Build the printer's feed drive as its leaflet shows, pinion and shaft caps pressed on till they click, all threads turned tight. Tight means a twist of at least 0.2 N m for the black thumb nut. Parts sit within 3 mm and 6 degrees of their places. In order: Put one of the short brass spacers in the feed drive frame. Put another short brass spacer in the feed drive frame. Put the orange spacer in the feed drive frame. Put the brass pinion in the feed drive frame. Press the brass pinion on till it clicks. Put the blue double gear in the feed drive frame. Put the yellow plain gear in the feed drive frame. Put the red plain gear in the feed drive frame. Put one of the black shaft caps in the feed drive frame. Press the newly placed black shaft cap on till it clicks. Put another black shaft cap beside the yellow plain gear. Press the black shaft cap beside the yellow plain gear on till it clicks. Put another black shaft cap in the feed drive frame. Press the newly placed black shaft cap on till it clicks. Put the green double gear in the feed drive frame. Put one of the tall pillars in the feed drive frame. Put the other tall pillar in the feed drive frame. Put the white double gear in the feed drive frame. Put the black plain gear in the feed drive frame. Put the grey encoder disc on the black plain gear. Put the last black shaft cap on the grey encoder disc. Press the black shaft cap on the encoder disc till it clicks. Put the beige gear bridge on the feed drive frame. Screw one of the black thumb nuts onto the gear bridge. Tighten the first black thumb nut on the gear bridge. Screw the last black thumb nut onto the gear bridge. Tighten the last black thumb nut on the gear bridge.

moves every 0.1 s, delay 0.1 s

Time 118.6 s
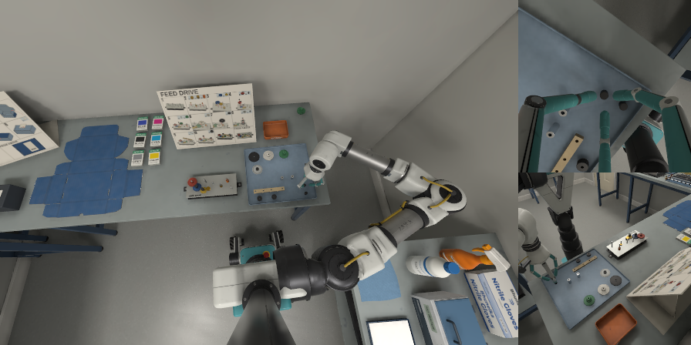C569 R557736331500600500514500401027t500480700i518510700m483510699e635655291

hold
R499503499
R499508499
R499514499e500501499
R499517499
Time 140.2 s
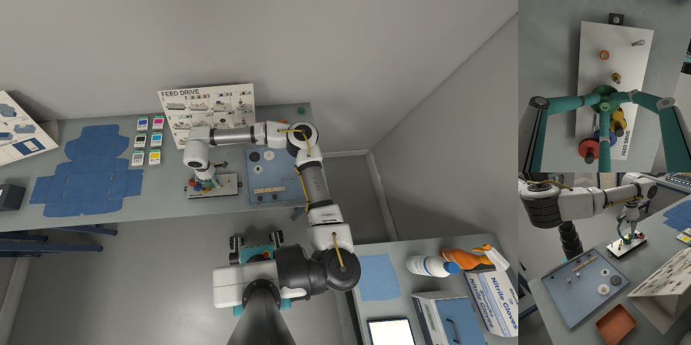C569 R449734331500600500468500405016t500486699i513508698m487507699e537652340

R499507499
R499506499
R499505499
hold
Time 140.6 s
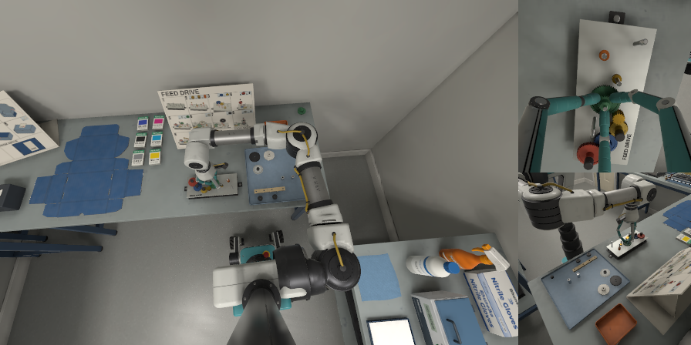C569 R449736331500600500468500405016t500486699i513508698m487507699e537653340

R499499499
Ri489492496m513493496
hold
hold
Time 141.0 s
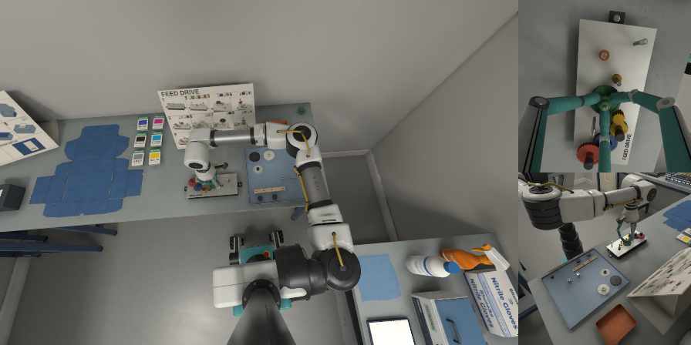C569 R449736331500600500468500405016t500486699i513507699m487508699e537653340

hold
hold
Rt500505499i493496498m507495498
R500498499t500501500i499500500m501500500
R500497499t500499500i501500500m499500500
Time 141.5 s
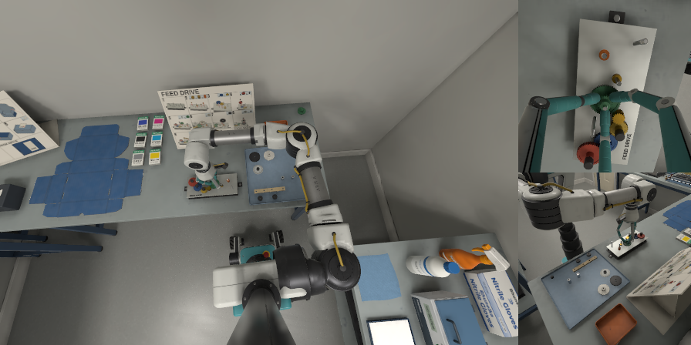C569 R449736331500600500468500405018t500485699i514507699m487508699e537653340

R499495499t500499500i501501500m499501500
R499488499t500498500i502501500m498501500
R500479499t500497500i502501500
R508469500t500496500i503501500m497501500
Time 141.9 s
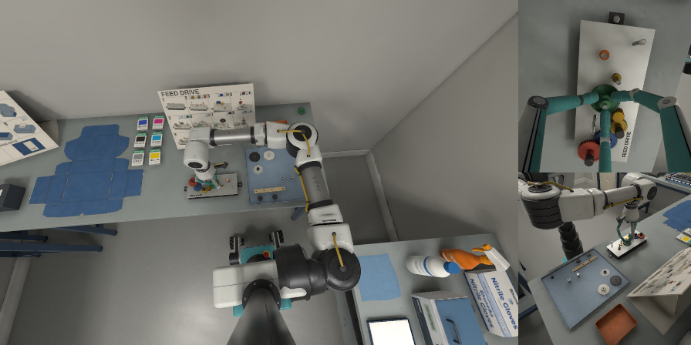C569 R449732331500600500468500405023t500483699i516509699m485510699e537651340

R519463501i502502500m497501500
R537468503t500498500
R555478504t500498500i501501500
R567489506m499500500
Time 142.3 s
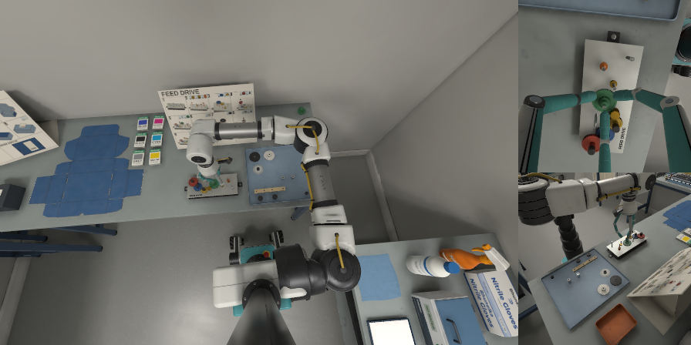C569 R459723332500600501468500405029t500479699i518510699m482511699e548646341

R572494506
R573497506
R573498506
R573499505
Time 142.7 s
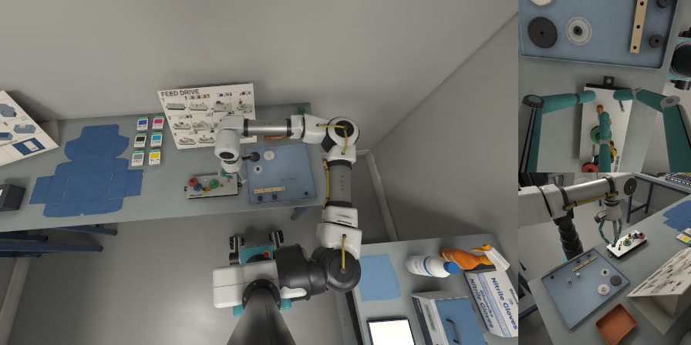C569 R482721335499600501468500405030t500478699i519510699m481511700e572646339

R573500505
R573500505e571501472
R572501506e570501467
R571506506
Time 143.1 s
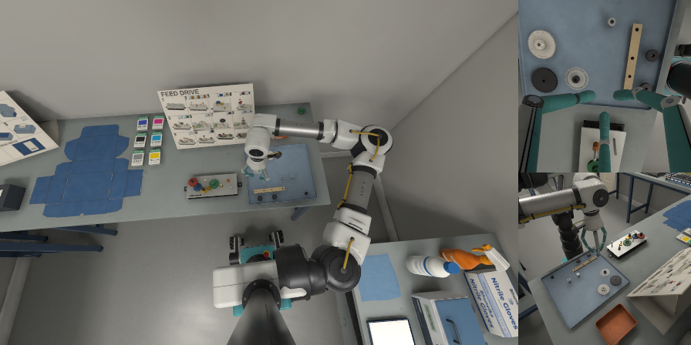C569 R506721337499600500468500405030t500478699i519510699m481511700e595646330

R569513506
R559524504
R546531503
R528531501
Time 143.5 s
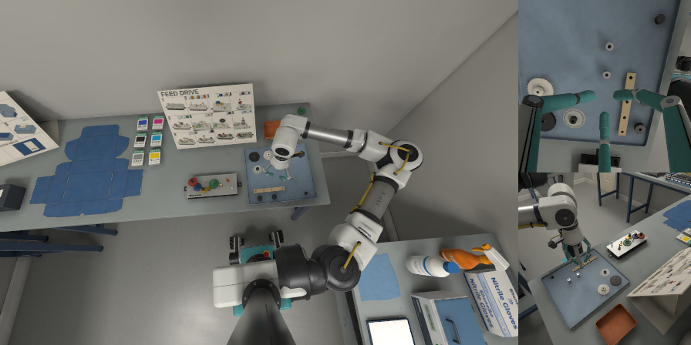C569 R526728339499600500468500405030t500478699i519510699m481511700e612650319

R514526501
R505516500
R501508500500500499500
hold
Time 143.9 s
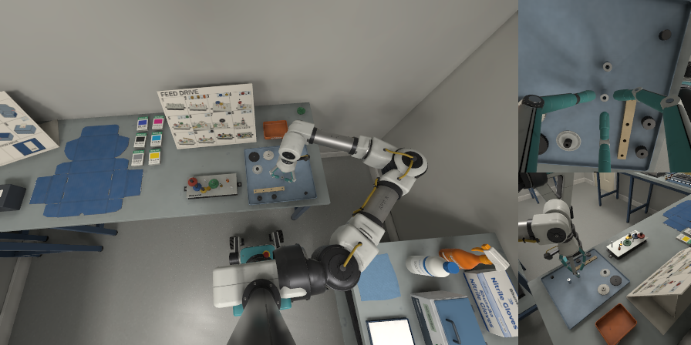C569 R530735340500600500468500405030t500478699i519510699m481511700e615654316

R499500499
hold
hold
R499505499i499500500m502499500
R499511499t500505499i494497498m507496498
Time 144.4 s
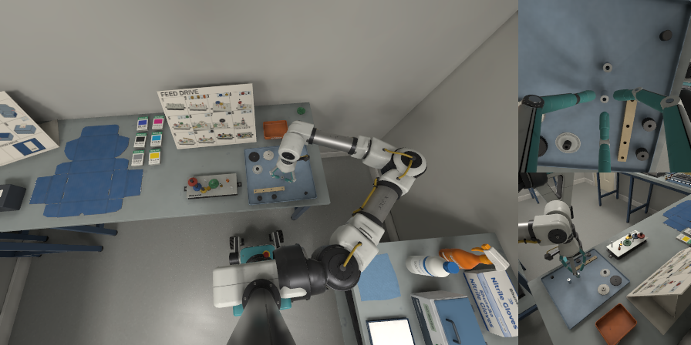C569 R530736340500600500468500405030t500478699i519510699m481511700e615654317

R499514499t500501500i499500500m502499500
R499513499t500502500i498499500m503499500
R499509499t500505499i493496499m506496498
Rt500500501i501500501m498501501
